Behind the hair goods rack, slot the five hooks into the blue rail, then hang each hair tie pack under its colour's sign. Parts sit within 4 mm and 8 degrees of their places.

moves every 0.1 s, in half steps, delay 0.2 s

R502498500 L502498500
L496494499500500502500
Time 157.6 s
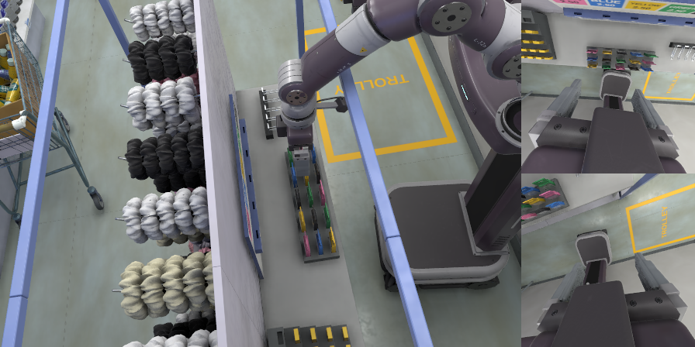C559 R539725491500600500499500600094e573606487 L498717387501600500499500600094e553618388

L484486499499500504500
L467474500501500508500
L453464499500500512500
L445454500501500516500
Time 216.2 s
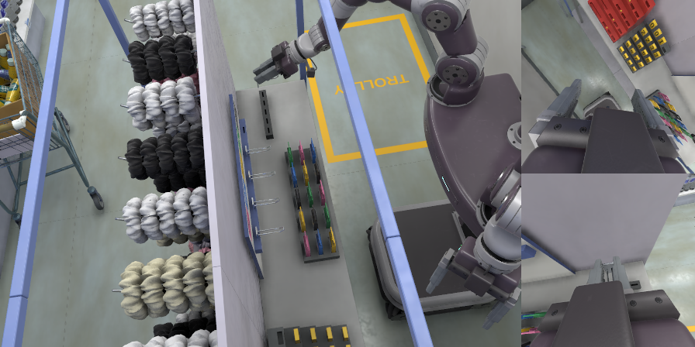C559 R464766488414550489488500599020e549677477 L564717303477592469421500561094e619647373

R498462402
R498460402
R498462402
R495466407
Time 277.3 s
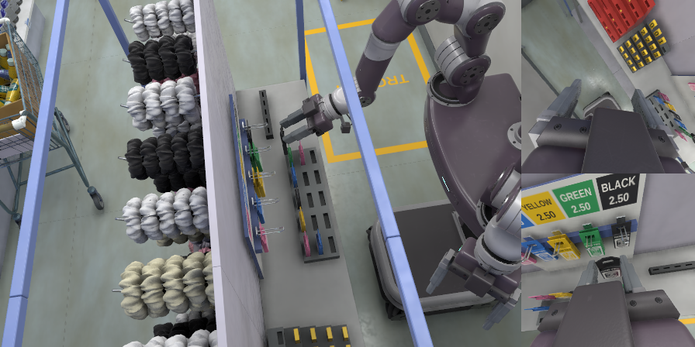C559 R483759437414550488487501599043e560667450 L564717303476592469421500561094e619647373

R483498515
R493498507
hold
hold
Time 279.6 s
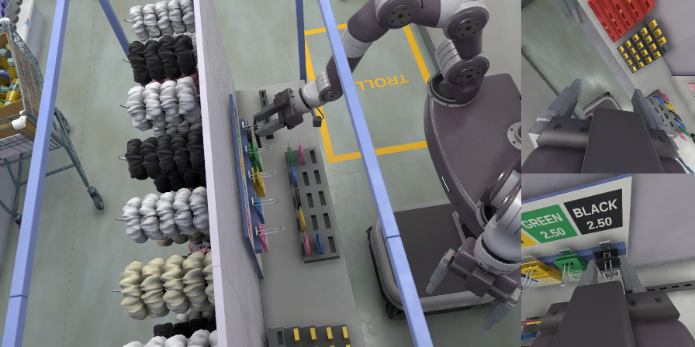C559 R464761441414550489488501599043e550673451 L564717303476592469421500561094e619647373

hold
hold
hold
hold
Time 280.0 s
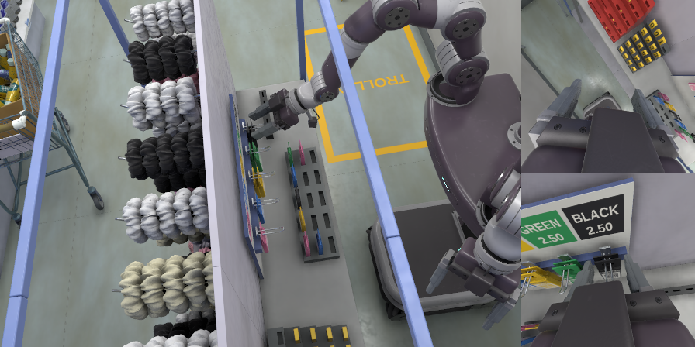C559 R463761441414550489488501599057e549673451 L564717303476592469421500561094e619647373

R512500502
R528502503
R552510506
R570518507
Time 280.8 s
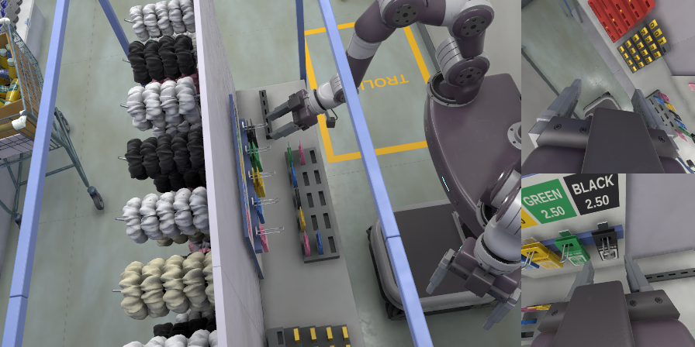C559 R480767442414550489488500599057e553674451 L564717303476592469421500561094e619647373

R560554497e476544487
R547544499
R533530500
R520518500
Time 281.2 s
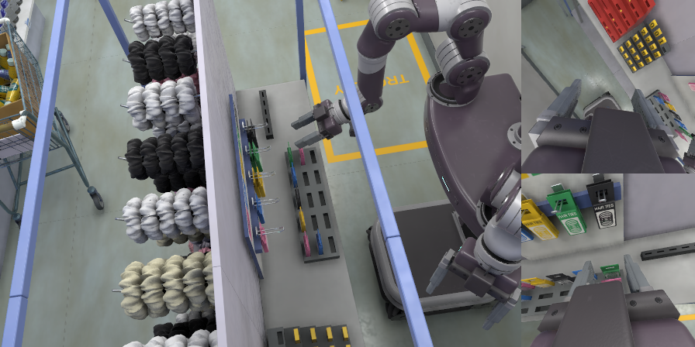C559 R494779442414550489488500599057e548683449 L564717303476592469421500561094e619647373

R510508500
hold
hold
R496512499
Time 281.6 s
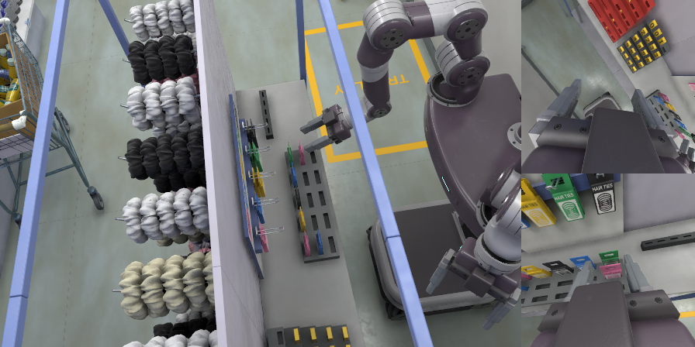C559 R498783442414550489488500599057e547685448 L564717303476592469421500561094e619647373

R492524499
R490536500
R488538500
R490530500
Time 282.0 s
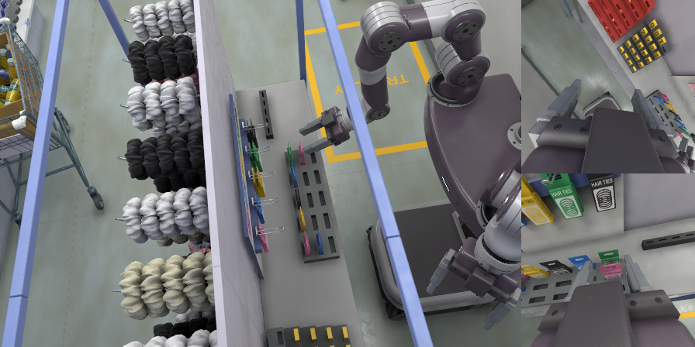C559 R497787442414550489488501599057e544690448 L564717303476592469421500561094e619647373

R494518499500500500486
R500506500
R504500501
hold
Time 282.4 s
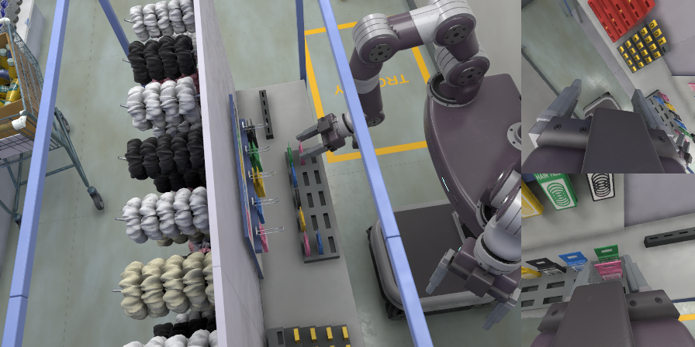C559 R495793442414550489488500599043e542695447 L564717303476592469421500561094e619647373

R504498501
hold
R504496501
R504486501
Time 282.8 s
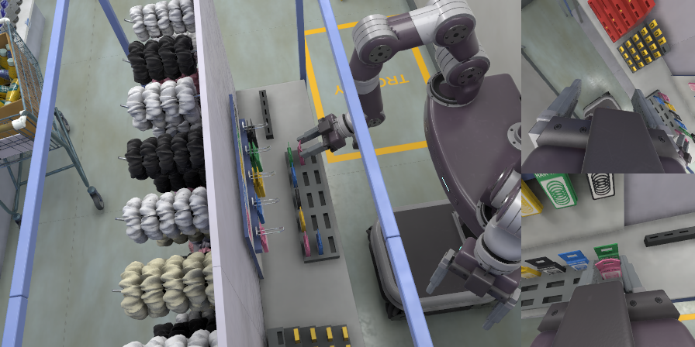C559 R495793442414550489488500599043e542695447 L564717303476592469421500561094e619647373

R502468500
R502444500
R500422498
R500408490
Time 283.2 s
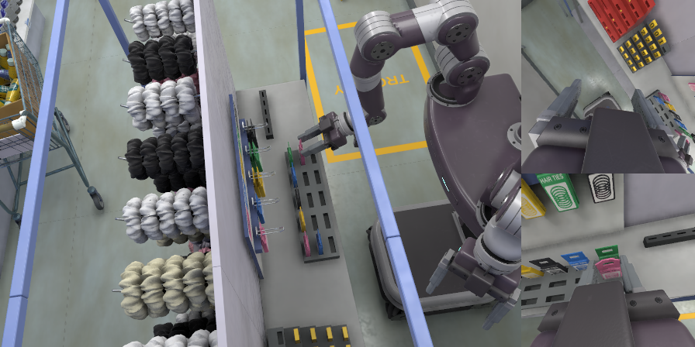C559 R496788442414550489488501599043e546688448 L564717303476592469421500561094e619647373

R500402476
R499412451
R495430428
R494456409
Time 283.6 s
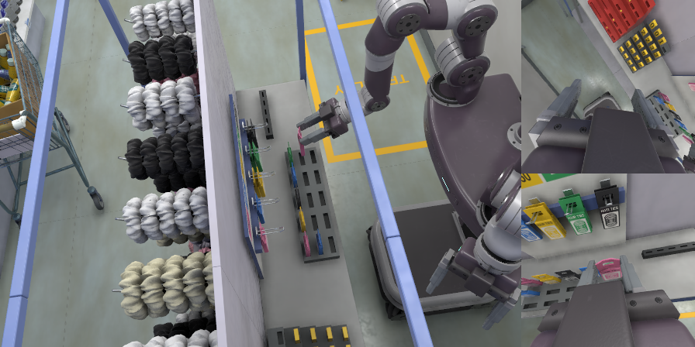C559 R496768438414550489488500599043e560670445 L564717303477592469421500561094e619647373

R495478397
R493490393
R493496393
R495498393500498502500
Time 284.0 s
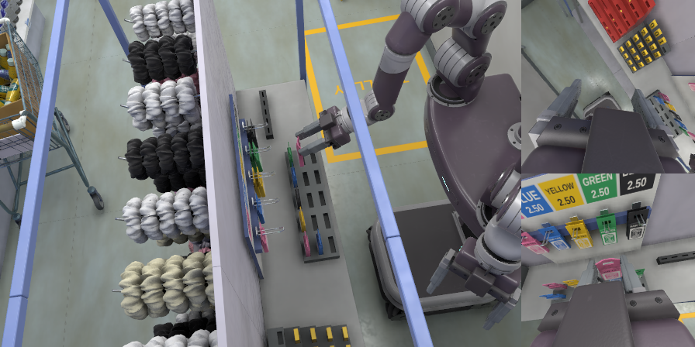C559 R494760417414550490488500599043e565666434 L564717303476592469421500561094e619647373

R497498394
R495498395
R493498395
R494498399
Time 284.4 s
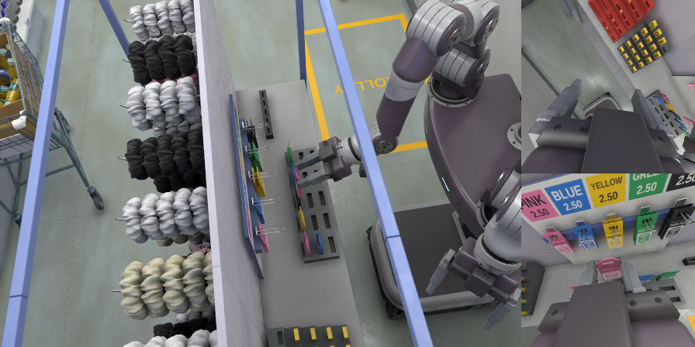C559 R493760393414550489488500599043e566670420 L564717303476592469421500561094e619647373

R495498407
R490498425
R484496444
R482496466
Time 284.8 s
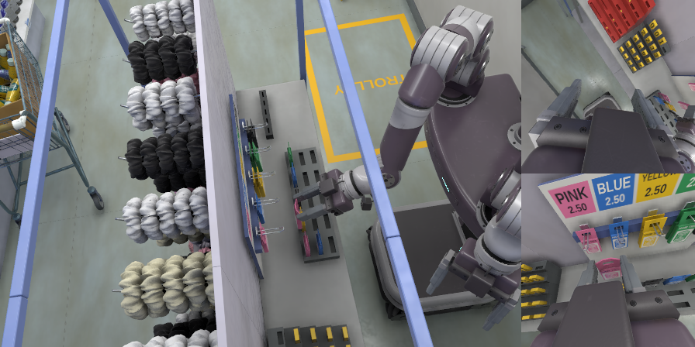C559 R492760371414550489488500599043e566676409 L564717303476592469421500561094e619647373

R485498481
hold
hold
hold
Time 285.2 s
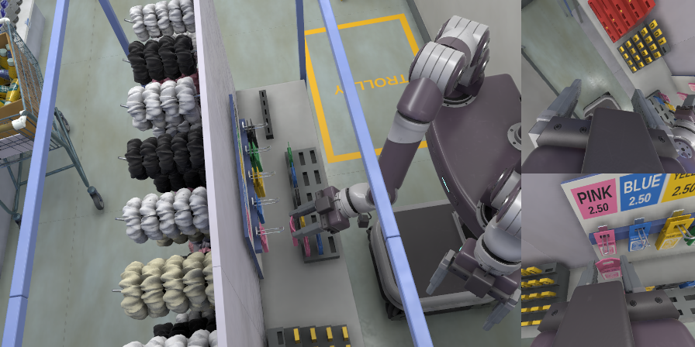C559 R488760364414550489488500599043e565678407 L564717303476592469421500561094e619647373

hold
hold
R499498506
hold
hold
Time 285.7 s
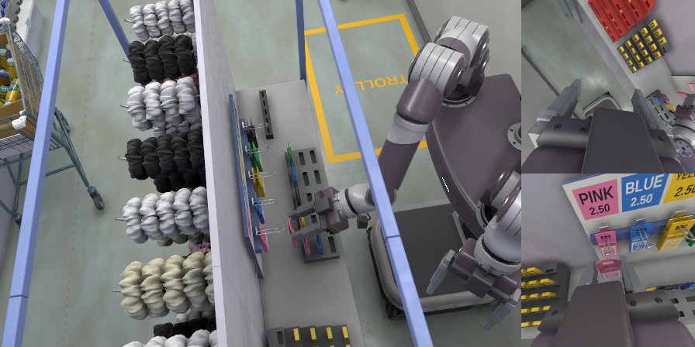C559 R488760364414549489487500599043e565678407 L564717303476592469421500561094e619647373

hold
R492498501
R482498499
R476500498
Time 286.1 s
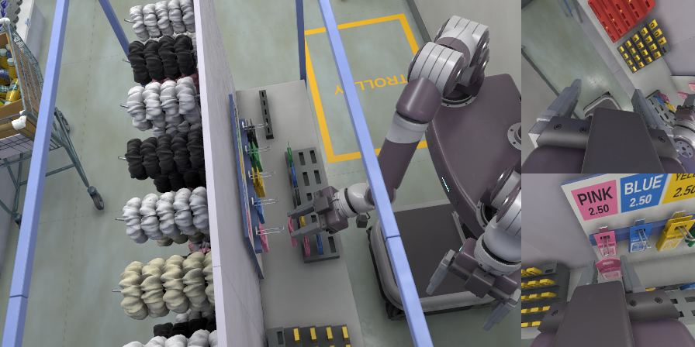C559 R488760364414549489487500599043e564678407 L564717303476592469421500561094e619647373

R474500499
R470502498
R466502496
R464504497
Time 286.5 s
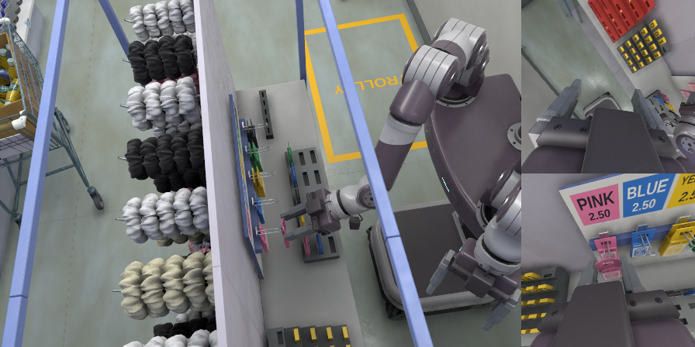C559 R482760363414550489488500599043e561681406 L564717303476592469421500561094e619647373

R464500497
R474498499
R486498499500500500514
R496498501
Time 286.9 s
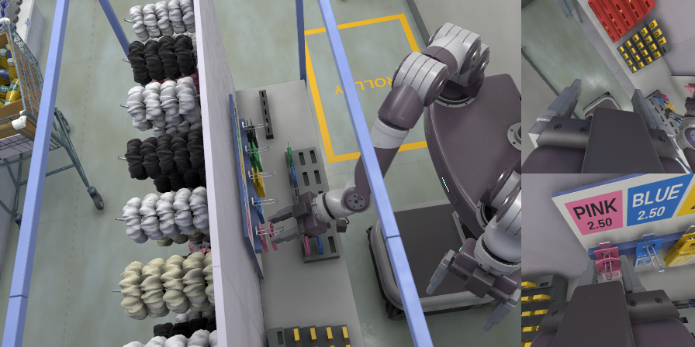C559 R474761362414550489488500599043e556684406 L564717303476592469421500561094e619647373

R500498502
hold
hold
hold
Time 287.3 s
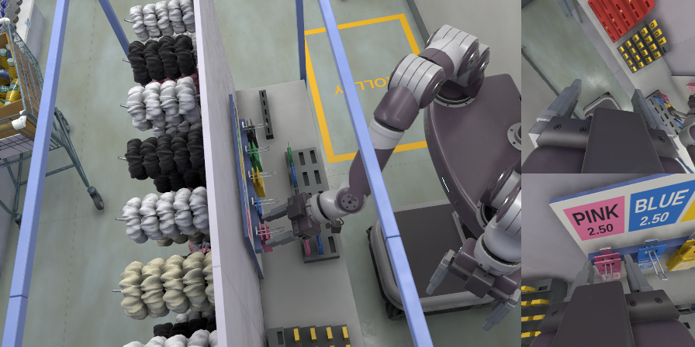C559 R473761362414550489488500599057e556685406 L564717303476592469421500561094e619647373

R513500505
R529502507
R551510509
R569518513
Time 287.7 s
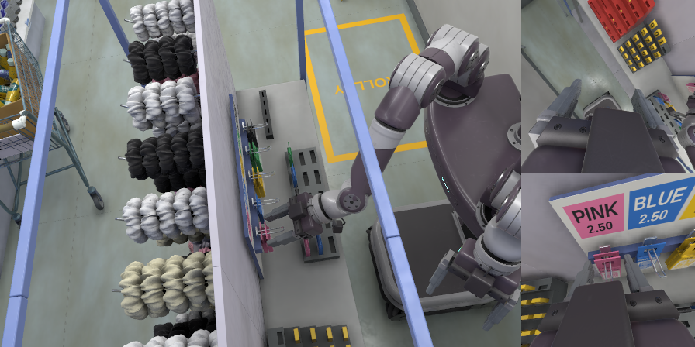C559 R476762363414550489488500599057e557684406 L564717303476592469421500561094e619647373

R578532517
R580544519
R576556520
R569560521
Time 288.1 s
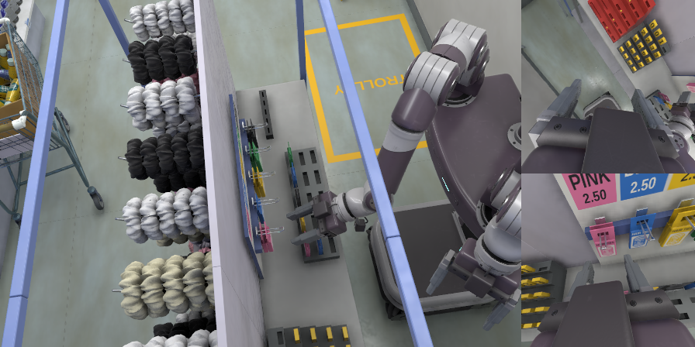C559 R492768365414549489487500599057e564683404 L564717303476592469421500561094e619647373

R558554519
R546544517
R532532512
R519518510
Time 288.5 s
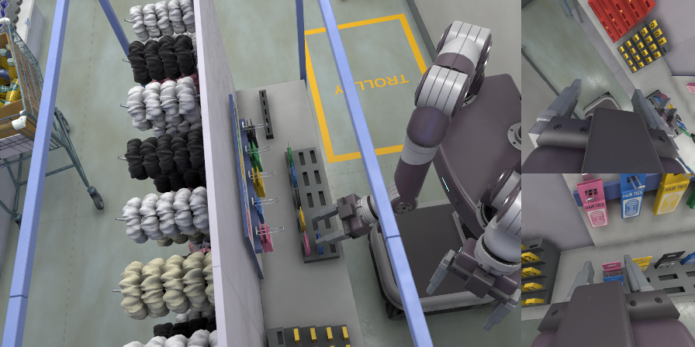C559 R505780369414549489487500599057e569689400 L564717303476592469421500561094e619647373

R509508506
hold
hold
R496510499
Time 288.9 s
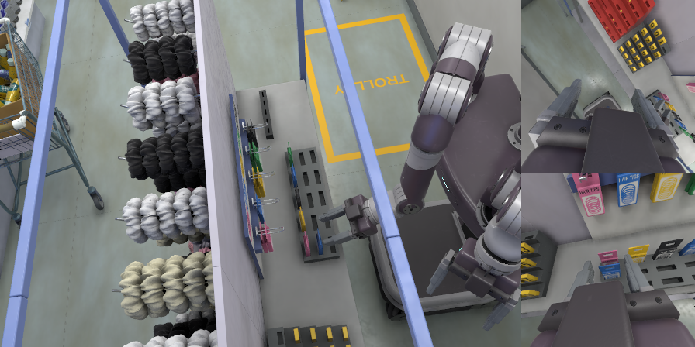C559 R507783370414549489487500599057e570690399 L564717303476592469421500561094e619647373

R492524499
R488536500
R486538499
R490528498
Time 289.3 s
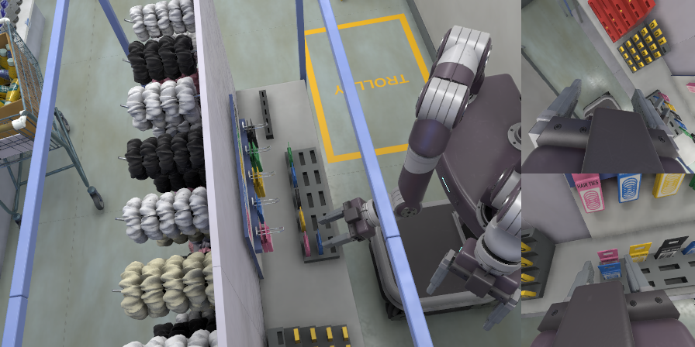C559 R506788369414550489488500599057e568695397 L564717303476592469421500561094e619647373

R494516501498500500486
R500506502
hold
R504500503
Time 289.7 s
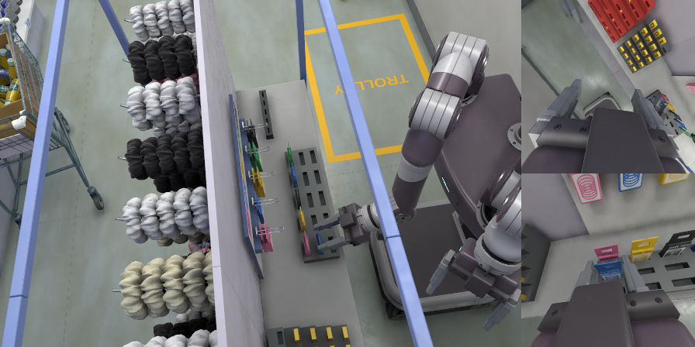C559 R504793369414550489488500599043e566699396 L564717303476592469421500561094e619647373

hold
R504498503
R504496501
R502484500
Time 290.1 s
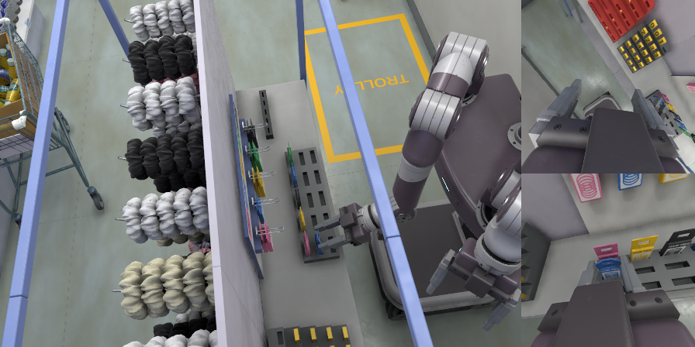C559 R505793369414550489488500599043e566699396 L564717303476592469421500561094e619647373

R502468502
R502446502
R500426502
R500408502
